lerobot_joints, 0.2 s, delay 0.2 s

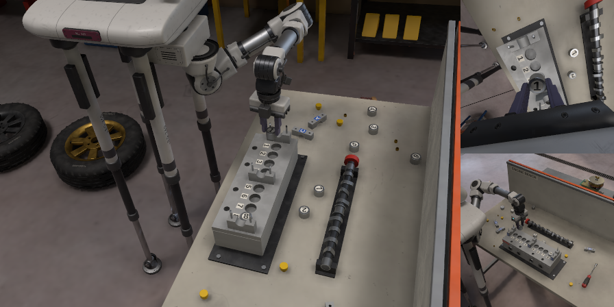R joints -40 109 68 128 61 94 5, 528 -167 1054, 0 0 -100, 99 -13 0, 33. Torso joints 622. Base. Camera 891 -1220 1997, -32 66 -68, 93 34 -11
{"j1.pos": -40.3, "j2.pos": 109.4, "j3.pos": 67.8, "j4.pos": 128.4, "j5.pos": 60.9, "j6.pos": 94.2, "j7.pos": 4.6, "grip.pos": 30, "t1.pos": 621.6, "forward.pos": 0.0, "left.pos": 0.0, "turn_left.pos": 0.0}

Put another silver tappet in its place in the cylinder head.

{"j1.pos": -49.8, "j2.pos": 104.9, "j3.pos": 73.3, "j4.pos": 137.6, "j5.pos": 67.6, "j6.pos": 89.8, "j7.pos": -0.4, "grip.pos": 20, "t1.pos": 621.6, "forward.pos": 0.0, "left.pos": -0.1, "turn_left.pos": 0.0}
